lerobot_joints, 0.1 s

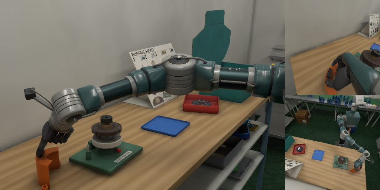R joints 92 -2 -105 49 -124 79 -43, 759 42 105, 45 19 -87, 38 -93 -1, 30, tips 15 16 124, 16 78 125, 6 43 74, -10 40 66, -21 39 60. Torso joints 667. Base. Camera 160 743 538, 36 -89 -29, -93 -38 1
{"j1.pos": 92.0, "j2.pos": -2.3, "j3.pos": -105.5, "j4.pos": 49.1, "j5.pos": -124.4, "j6.pos": 79.0, "j7.pos": -42.9, "grip.pos": 31, "thumb_x.pos": 15.1, "thumb_y.pos": 15.8, "thumb_z.pos": 124.1, "index_x.pos": 15.6, "index_y.pos": 78.1, "index_z.pos": 125.2, "middle_x.pos": 6.2, "middle_y.pos": 43.4, "middle_z.pos": 74.4, "ring_x.pos": -9.9, "ring_y.pos": 40.3, "ring_z.pos": 66.2, "little_x.pos": -21.3, "little_y.pos": 39.1, "little_z.pos": 60.0, "t1.pos": 667.4, "forward.pos": 0.0, "left.pos": 0.0, "turn_left.pos": 0.0}

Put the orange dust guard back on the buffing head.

{"j1.pos": 91.2, "j2.pos": -3.0, "j3.pos": -104.9, "j4.pos": 47.6, "j5.pos": -125.4, "j6.pos": 78.5, "j7.pos": -43.4, "grip.pos": 31, "thumb_x.pos": 15.3, "thumb_y.pos": 15.7, "thumb_z.pos": 124.0, "index_x.pos": 15.6, "index_y.pos": 78.1, "index_z.pos": 125.1, "middle_x.pos": 6.2, "middle_y.pos": 43.4, "middle_z.pos": 74.5, "ring_x.pos": -9.9, "ring_y.pos": 40.3, "ring_z.pos": 66.7, "little_x.pos": -21.3, "little_y.pos": 39.8, "little_z.pos": 59.7, "t1.pos": 663.5, "forward.pos": 0.0, "left.pos": -0.1, "turn_left.pos": 0.0}
